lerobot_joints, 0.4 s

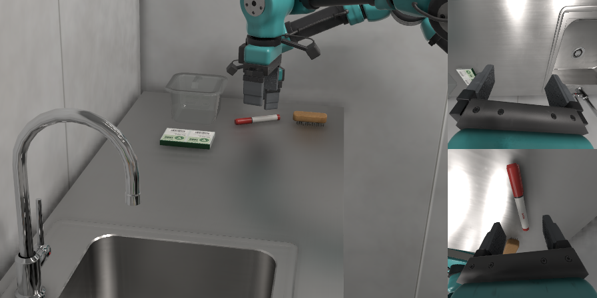R joints -7 48 71 -22 64 -25, 755 -247 65, 0 0 -100, 66 -75 0, 69. L joints -14 24 84 -20 77 19, 618 255 272, 0 0 -100, 0 100 0, 94. Camera 200 1653 779, 31 -86 -40, -94 -35 3
{"right_j1.pos": -6.5, "right_j2.pos": 48.2, "right_j3.pos": 71.3, "right_j4.pos": -22.2, "right_j5.pos": 64.4, "right_j6.pos": -24.7, "right_grip.pos": 73, "left_j1.pos": -14.1, "left_j2.pos": 24.1, "left_j3.pos": 84.3, "left_j4.pos": -19.9, "left_j5.pos": 77.4, "left_j6.pos": 19.4, "left_grip.pos": 100}

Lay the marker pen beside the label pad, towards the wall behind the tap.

{"right_j1.pos": -5.4, "right_j2.pos": 50.7, "right_j3.pos": 73.2, "right_j4.pos": -23.2, "right_j5.pos": 60.0, "right_j6.pos": -23.8, "right_grip.pos": 54, "left_j1.pos": -14.1, "left_j2.pos": 24.1, "left_j3.pos": 84.3, "left_j4.pos": -19.9, "left_j5.pos": 77.4, "left_j6.pos": 19.4, "left_grip.pos": 100}
